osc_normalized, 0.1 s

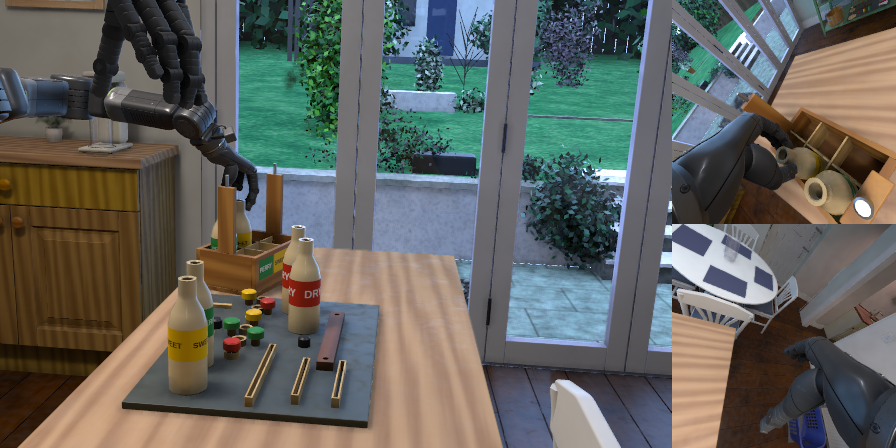R 594 -288 461, 0 0 -100, 94 -34 0, 96, tips 15 -12 123, 21 106 124, 4 106 125, -13 107 122, -28 104 102. L 377 592 168, 0 0 -100, -58 -82 0, 21, tips 16 -27 124, 24 -63 125, 7 -63 125, -10 -43 56, -22 -42 51. Base. Camera 898 -899 494, -19 96 -23, 98 21 4

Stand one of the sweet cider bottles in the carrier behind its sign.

[0.002, 0.002, 0.000, 0.000, 0.000, 0.000, -1.00, 0.000, 0.000, 0.000, 0.000, 0.000, 0.000, 0.000, 0.000, 0.000, 0.000, 0.000, 0.000, 0.000, 0.000, 0.000, 0.003, 0.004, -0.003, 0.000, 0.000, 0.000, 0.47, 0.000, 0.012, 0.000, 0.001, -0.010, 0.000, 0.000, -0.010, 0.000, 0.000, 0.000, 0.000, 0.000, 0.000, 0.000, 0.000, 0.000, 0.000]
